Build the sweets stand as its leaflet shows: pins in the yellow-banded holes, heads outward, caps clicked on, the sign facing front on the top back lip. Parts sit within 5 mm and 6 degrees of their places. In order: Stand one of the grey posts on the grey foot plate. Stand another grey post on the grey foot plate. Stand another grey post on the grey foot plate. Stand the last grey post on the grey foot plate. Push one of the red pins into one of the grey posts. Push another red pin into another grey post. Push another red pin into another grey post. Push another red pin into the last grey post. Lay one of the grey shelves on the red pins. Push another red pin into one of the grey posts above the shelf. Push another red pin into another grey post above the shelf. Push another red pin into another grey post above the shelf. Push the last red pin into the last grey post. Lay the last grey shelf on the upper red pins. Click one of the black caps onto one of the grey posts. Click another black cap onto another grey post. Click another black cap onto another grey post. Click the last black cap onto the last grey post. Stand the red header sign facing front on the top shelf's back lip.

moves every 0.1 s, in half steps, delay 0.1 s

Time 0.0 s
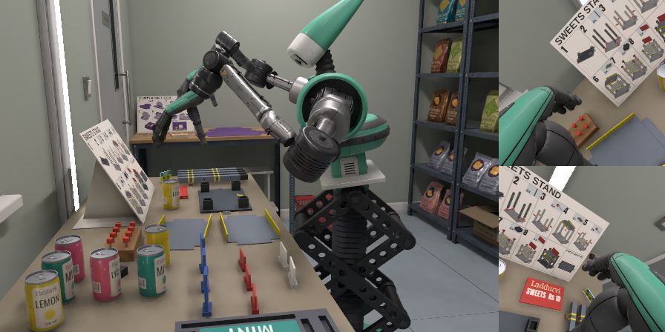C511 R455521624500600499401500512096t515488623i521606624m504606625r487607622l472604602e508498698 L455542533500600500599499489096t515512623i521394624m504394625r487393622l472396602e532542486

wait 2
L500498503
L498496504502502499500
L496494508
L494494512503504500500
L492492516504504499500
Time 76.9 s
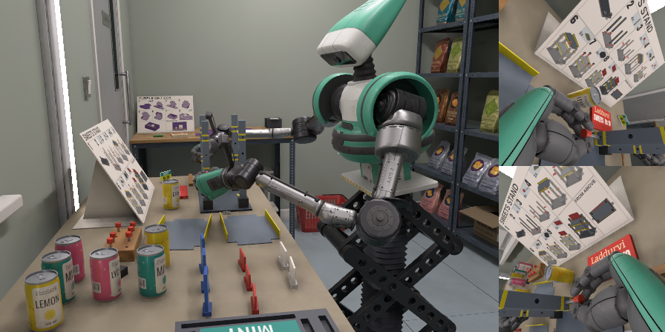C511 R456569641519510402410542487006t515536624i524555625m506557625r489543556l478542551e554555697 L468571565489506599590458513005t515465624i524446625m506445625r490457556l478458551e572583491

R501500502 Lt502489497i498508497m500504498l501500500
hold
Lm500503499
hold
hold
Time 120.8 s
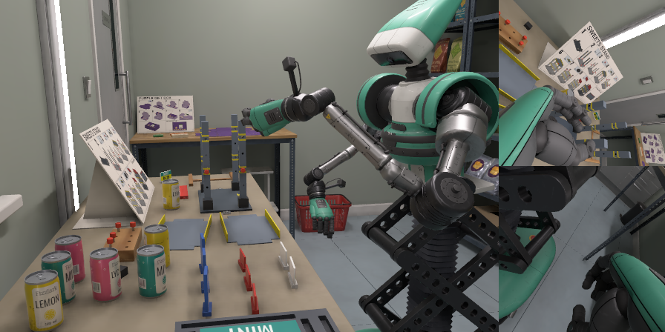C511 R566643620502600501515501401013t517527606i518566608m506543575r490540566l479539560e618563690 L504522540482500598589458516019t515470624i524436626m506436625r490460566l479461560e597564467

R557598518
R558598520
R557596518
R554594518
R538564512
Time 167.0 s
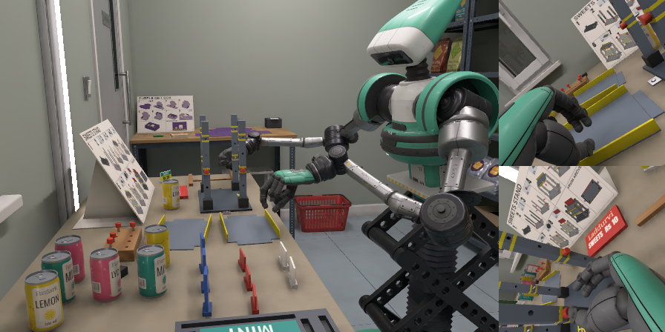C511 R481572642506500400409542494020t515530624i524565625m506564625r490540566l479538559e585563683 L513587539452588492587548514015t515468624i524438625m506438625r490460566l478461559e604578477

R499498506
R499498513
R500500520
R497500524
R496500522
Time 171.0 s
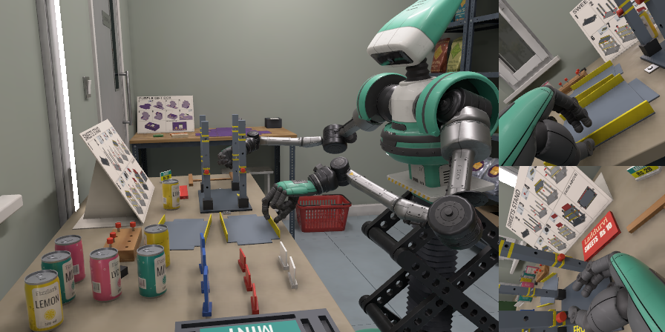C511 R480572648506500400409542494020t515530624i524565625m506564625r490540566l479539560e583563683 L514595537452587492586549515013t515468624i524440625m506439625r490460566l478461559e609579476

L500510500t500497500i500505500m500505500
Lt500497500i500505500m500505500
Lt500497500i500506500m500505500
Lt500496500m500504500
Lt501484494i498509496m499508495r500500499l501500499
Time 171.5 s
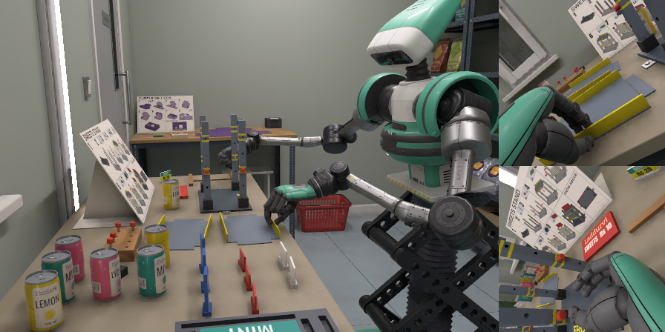C511 R480572648506500400409542494020t515530624i524565625m506564625r490540566l479539560e583563683 L514597537452587492586549515002t515464624i524446626m507446626r490460566l478461559e610579476

Lt504467483i495517491m498515490r500500497l501500498
L500490500t507456471i493522486m498521485l501500497
L500476500t507459473i494522488r500500497
L500462500t507459473i493523487m497523485r500500497l501500497
L501458502t507460474i493524487r500500497e485490496
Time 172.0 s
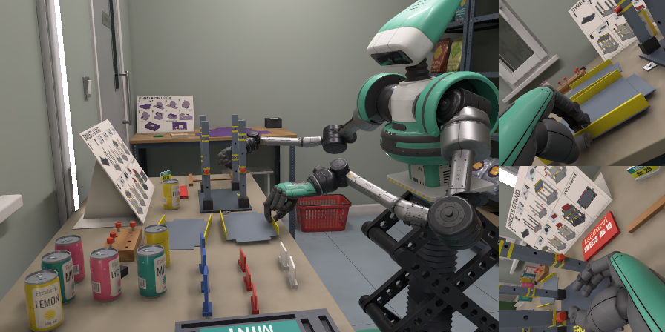C511 R480572648506500400409542494020t515530624i524565625m506564625r490540566l479539560e583563683 L514595537452588492586548515000t515459623i524447625m506447625r490460562l479461556e609579476

L501458502m498523485r500500497l500500498
L502464499498500501500r500499497l500500498
L502478499
hold
Lr499499498l500499499
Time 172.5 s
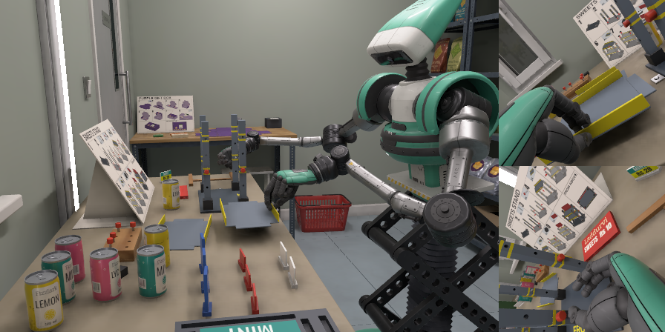C511 R480572648506500400409542494020t515530624i524565625m506564625r490540566l479539560e583563683 L514587537452588492586548514000t515459623i524448625m506447625r491460558l479461553e606577475

hold
hold
Lr500498499l500499499
hold
hold
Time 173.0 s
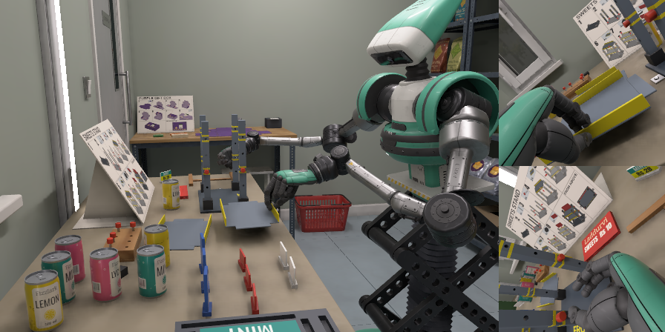C511 R480572648506500400409542494020t515530624i524565625m506564625r490540566l479539560e583563683 L514587537452587492586548514000t515459623i524448625m506447625r490458556l478459551e606577475

hold
hold
hold
R499500513 L484466502500498500500
R497500527 L465432503502496499500
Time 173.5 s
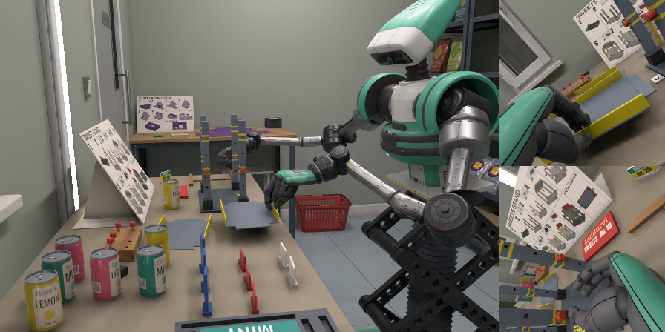C511 R480572648506500400409542494020t515530624i524565625m506564625r490540566l479539560e583563683 L514587537453588492586548514000t515459623i524448625m506447625r490457556l478459551e606577475

R496498530 L450406506500496497500
R496500522 L446402507499496496500t507460475m497524484l500499500e415474536
R498500511 L445394505500494497500e412464538
L446394504500494497500e417456542
L446394504500494497500e421450544
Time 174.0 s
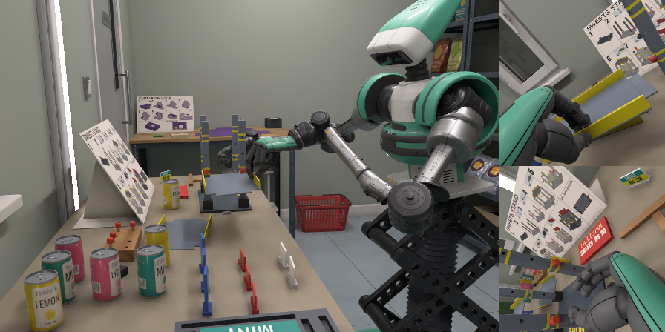C511 R479572654506500400409542494020t515530624i524565625m506564625r490540566l479539560e581561682 L501562539456589490587545519000t515459623i524448625m507447625r490457556l478458551e588572484

R503498500 L446396507500494497500e424442545
L446398507500494497500
L445396505500496497500
L445396505500496497500e441418542
L447394508500494497500e447394526
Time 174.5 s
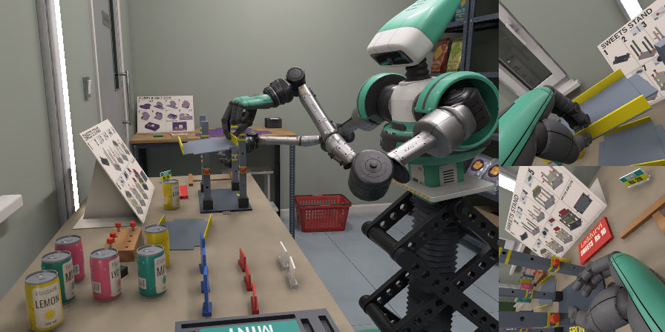C511 R479572654506500400409542494020t515530624i524565625m506564625r490540566l479539560e581561682 L486536540461591489589540523000t515459623i524448625m507447625r490457556l478458551e568557496

L453392514501492494500e454372518
L462392520501490492500e465356523
L477396533502486489500e477356541
L493404542501482487500e491360556
L506426540501482487500t508460475i493524487m497525483e500388559
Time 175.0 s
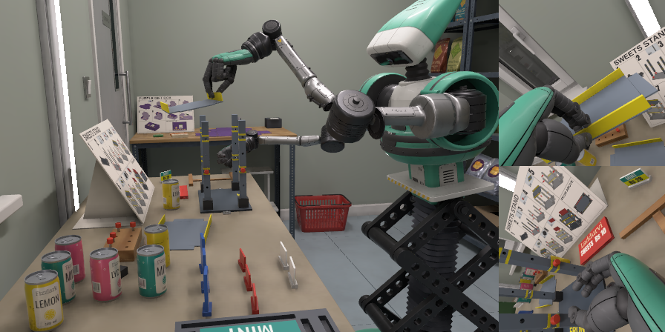C511 R479572653506500400409542494020t515530624i524565625m506564625r490540566l479539560e581561682 L476509546471595486589532532000t515459623i524448625m507447625r490457556l478458551e557523505

L510448532501486492500e506424547
L507474517e505462524
L502490503500498500500e501486509
Le500498500
hold
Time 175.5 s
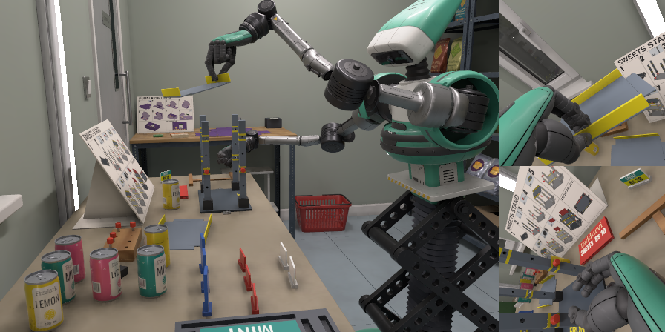C511 R479572654506500400409542494020t515530624i524565625m506564625r490540566l479539560e581561682 L478500551479596484588526540000t515460623i524448625m506448625r490457556l478458551e558506514

hold
B497498492
B490493477
B483488458
R506498508500500500500 B477484445
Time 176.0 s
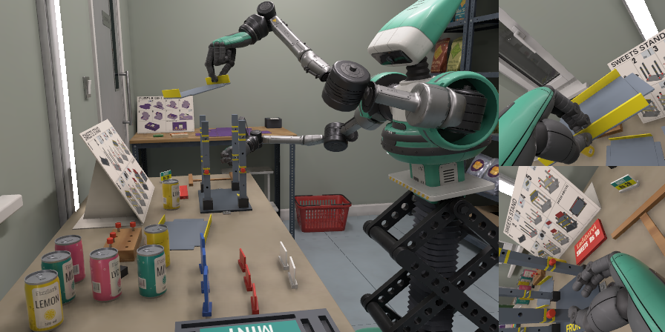C511 R484572661502500400409542498020t515530624i524565625m506564625r490540566l479539560e585561685 L478501558479597486590525536000t515460623i524448625m506448625r490457556l478458551e558506518

B473483437
B473483438
R503496498 L504496495 B477485446
B484489461
B492495480
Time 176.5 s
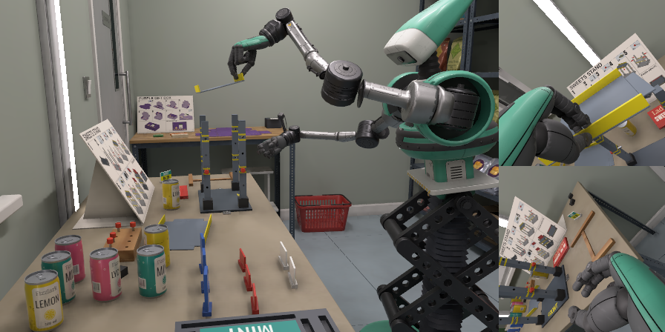C511 R519572702481500402411542517020t515530624i524565625m506564625r490540566l479539560e621561702 L492500603475596490595526516000t515460623i524448625m506448625r490457556l478458551e559506545

hold
hold
hold
hold
hold
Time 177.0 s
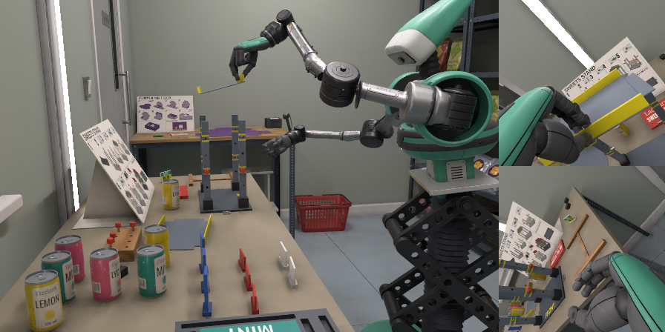C511 R521572704479500402411542519020t515530624i524565625m506564625r490540566l479539560e627561704 L492501605475596491596526515000t515460623i524448625m506448625r490457556l478458551e560506549

R503498500
hold
hold
hold
hold
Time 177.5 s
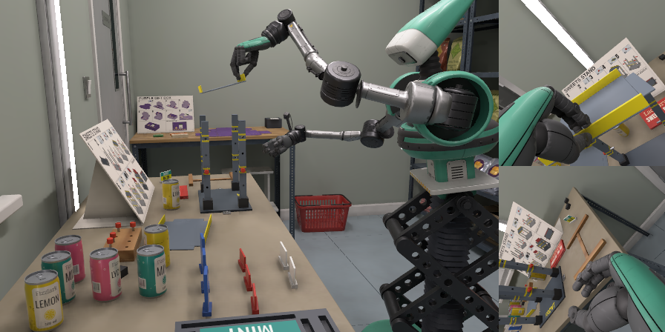C511 R521572704479500402411542519020t515530624i524565625m506564625r490540566l479539560e627561704 L493500606475596491596526514000t515460623i524448625m506448625r490457556l478458551e560506549

L498526504
L493556507
L491564509
L493546507500500500500
L498524504
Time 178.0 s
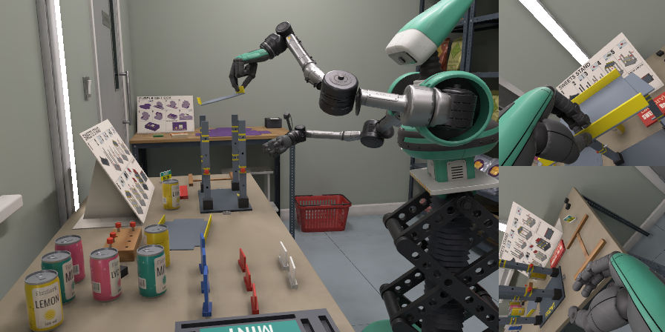C511 R521572704479500402411542519020t515530624i524565625m506564625r490540566l479539560e627561704 L491511607475596491596526514000t515460623i524448625m506448625r490457556l478458551e559512548

hold
hold
Lt508461476i493524486m498524482
hold
hold
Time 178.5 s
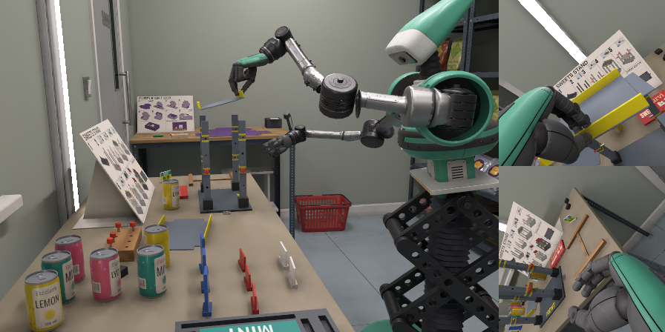C511 R521572704479500402411542519020t515530624i524565625m506564625r490540566l479539560e627561704 L491513607476597491596525514000t515460623i524448625m506448625r490457556l478458551e558514547

hold
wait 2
L500500497499500498500
L501504494498500497500
L503508493497500495500
L504508495497500495500
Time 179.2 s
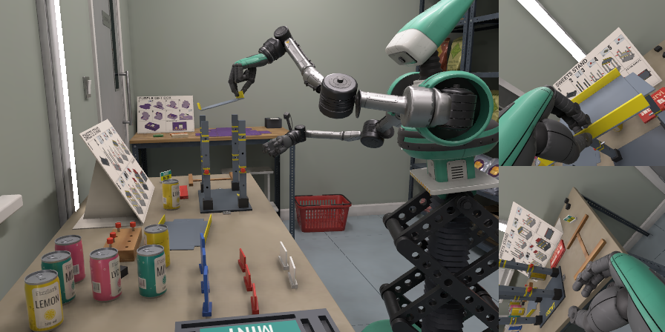C511 R521572704479500402411542519020t515530624i524565625m506564625r490540566l479539560e627561704 L491514607478597490596524514000t515460623i524449625m506448625r490457556l478458551e558514547

L502508496
L502508499
L502510499
L502508499
L500508500
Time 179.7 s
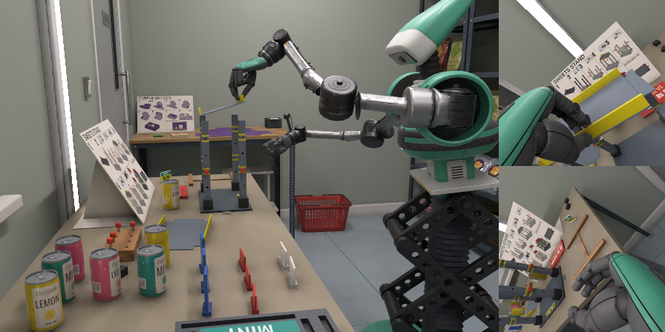C511 R521572704479500402411542519020t515530624i524565625m506564625r490540566l479539560e627561704 L491517606480597488597522514000t515460623i524449625m506448625r490457556l478458551e558515547

L501506502
L499506506
L499504508
L499504508
L500502507
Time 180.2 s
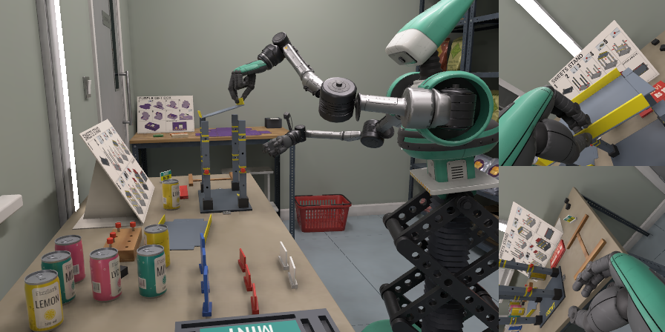C511 R521572704479500402411542519020t515530624i524565625m506564625r490540566l479539560e627561704 L491519607480597488597522514000t515460623i524449625m506448625r490457556l478458551e558516547

L501504504
L500506500
L500508497
L500508497
L502508496
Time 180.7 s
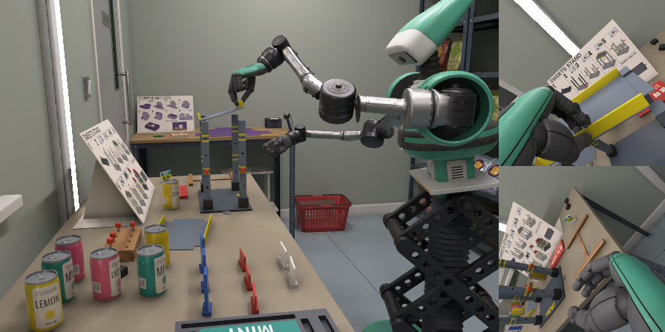C511 R521572704479500402411542519020t515530624i524565625m506564625r490540566l479539560e627561704 L491521608480597488597522514000t515460623i524449625m506448625r490457556l478458551e558517548

L503506493
L503502493
hold
hold
hold
L499500496500500500500
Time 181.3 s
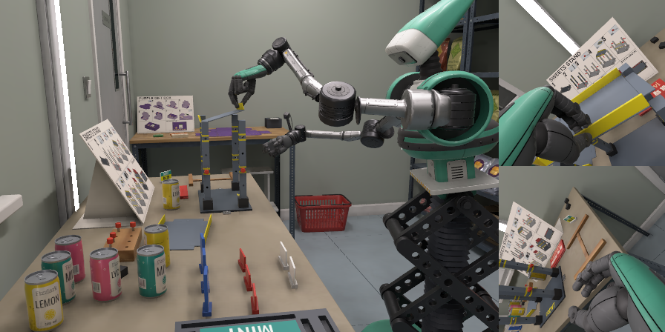C511 R521572704479500402411542519020t515530624i524565625m506564625r490540566l479539560e627561704 L491522607480597488597522514000t515460623i524449625m506448625r490457556l478458551e558519546

L497504492
L495506493
L498508497
L500508500
L501508502
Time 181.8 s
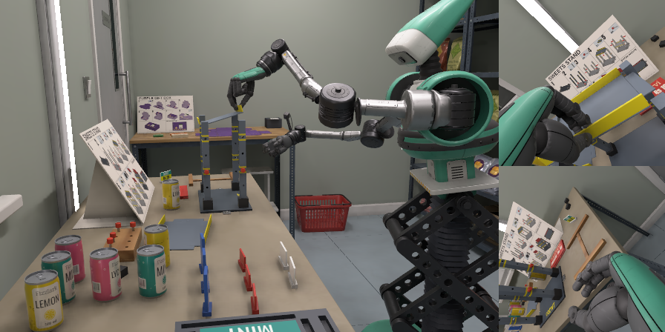C511 R521572704479500402411542519020t515530624i524565625m506564625r490540566l479539560e627561704 L490524606480597489597521514000t515460623i524449625m506448625r490457556l478458551e558520545

L501506504
L499506506
L499504506
L499504506
L501504504i493525486m498525482
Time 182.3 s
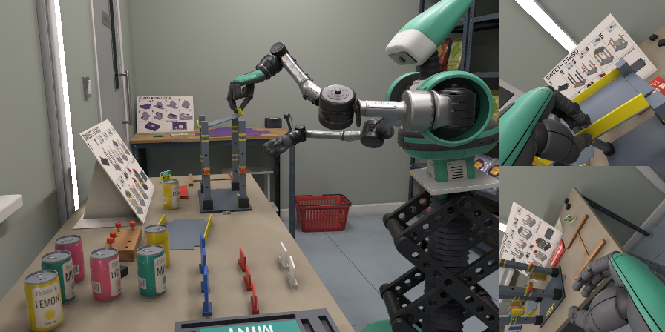C511 R521572704479500402411542519020t515530624i524565625m506564625r490540566l479539560e627561704 L490527607480597488597521514000t515460623i524449625m506448625r490457556l478458551e558521546

L501504502
L502506499
L500508497
L504508495e497502490
L507506495
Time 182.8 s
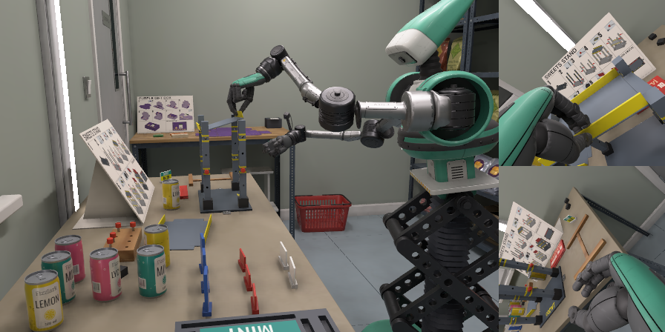C511 R521572704479500402411542519020t515530624i524565625m506564625r490540566l479539560e627561704 L490529607480597489597521514000t515460623i523448625m506448625r490457556l478458551e558523546

L509508496501500509500
L510512497502502516500
L510516497502502520500t507461477i494525485
L510516497501500522500
L510516497501500522500
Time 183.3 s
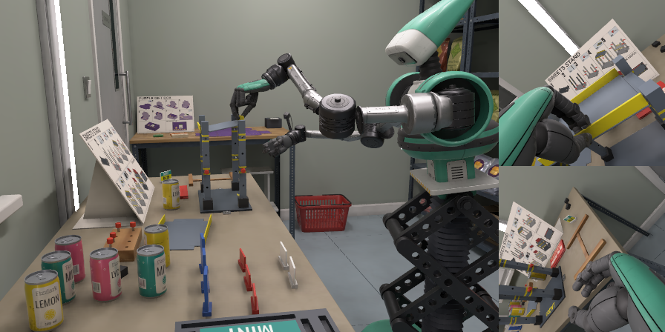C511 R521572704479500402411542519020t515530624i524565625m506564625r490540566l479539560e627561704 L491533606469595490594532513000t515460623i523449625m506448625r490457556l478458551e557527540

L509516499501502522500
L509514499502502520500
L509512499503500518500
L506506498
hold
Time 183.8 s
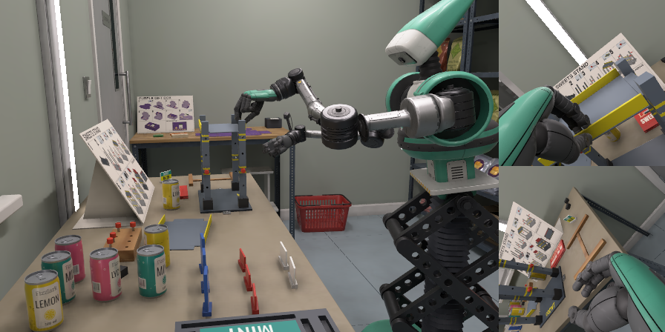C511 R521572704479500402411542519020t515530624i524565625m506564625r490540566l479539560e627561704 L493536606454588492587547513000t515460623i523449625m506449625r490457556l478458551e557533534

hold
hold
L500510503500502503500
L500524503
L500540500498502501500e503514490
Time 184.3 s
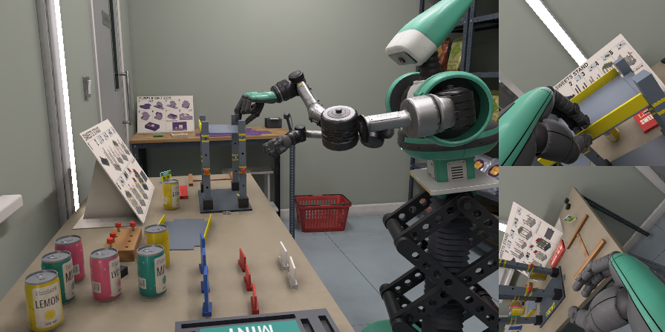C511 R521572704479500402411542519020t515530624i524565625m506564625r490540566l479539560e627561704 L493538606453588492587547512000t515461623i523449625m506449625r490457556l478458551e557534534

L499546498
L500552500
L503554500
L502554499
L500552500
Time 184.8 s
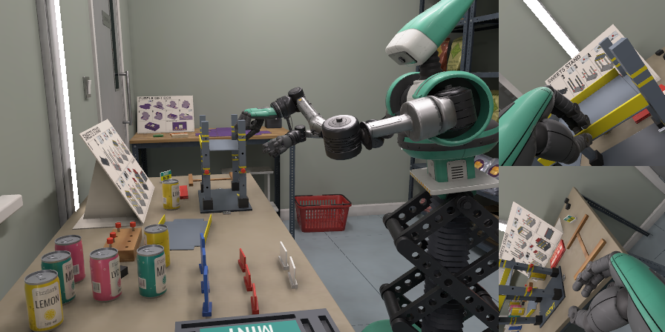C511 R521572704479500402411542519020t515530624i524565625m506564625r490540566l479539560e627561704 L493552606453588492587547512000t515461623i523449625m506449625r490457556l478458551e559539532

L500548500
L502542499e504514495
L502530499e502508496
L502520499t505469484i495519490m498519487e503506498
L502514499500500500500t501489496i499507497m500507496e502506499
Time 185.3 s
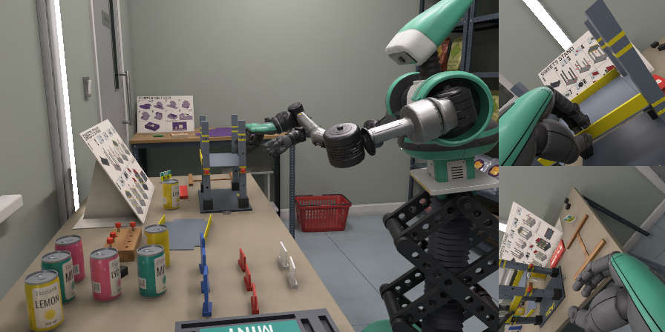C511 R521572704479500402411542519020t515530624i524565625m506564625r490540566l479539560e627561704 L493563606453588492587547512000t515461623i523449625m506449625r490457556l478458551e560544531

L502510499t500501500i500499500m500499500
L500504500t500501500
Lt500501500i499499500m499499500
Lt500502500i499498500m499499500
Lt500505500i500494500m500494500r500501501l500501501
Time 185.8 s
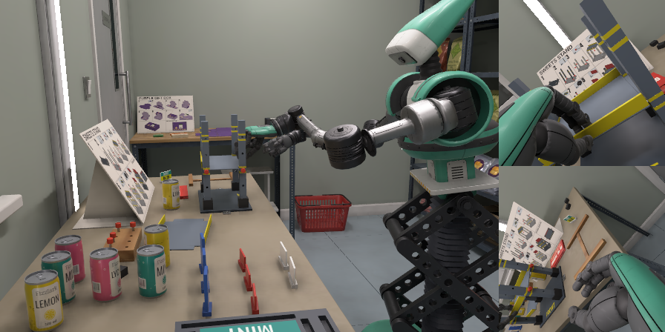C511 R521572704479500402411542519020t515530624i524565625m506564625r490540566l479539560e627561704 L493565606453588492587547512002t515463624i524446626m506446626r490457556l478458551e560545531

Lt500507500i500491499m500491499r500500503l500500503
L500496500i500493500m500493500r500501504l500501504
L502482499t500501500m500497500r500502507l501503504
L502466499l501502505
L500462500t500499501r500501505
